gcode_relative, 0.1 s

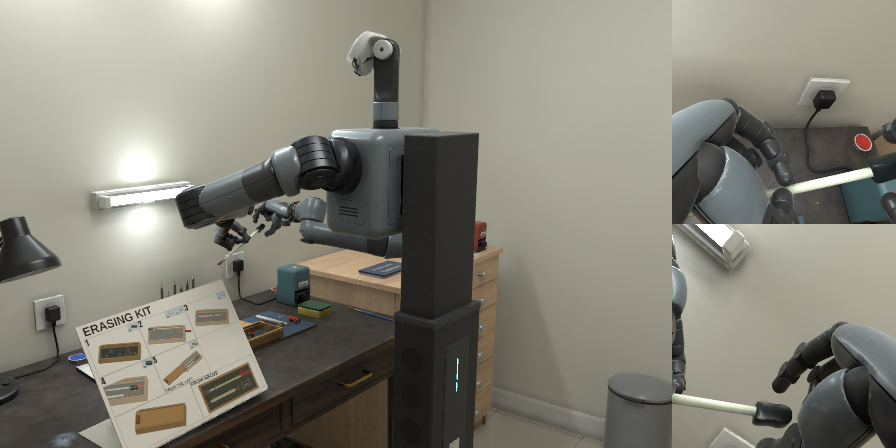R 618 -126 296, 68 -3 -73, 73 0 68, 25, tips 17 18 123, 26 75 125, 6 44 75, -13 40 67. L 621 -46 250, -20 -72 -66, -92 -9 38, 0, tips 17 -35 108, 24 -52 110, 6 -45 63, -14 -43 56. Base. Camera -901 1301 696, 64 -75 -19, -76 -65 0

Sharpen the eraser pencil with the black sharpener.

T1 G91 G1 X0.5 Y0.2 Z0.2 A3.9 B6.1 C0.3 S25.6
T2 G91 G1 X0.0 Y0.0 Z0.0 A0.0 B0.0 C0.0 S0.5
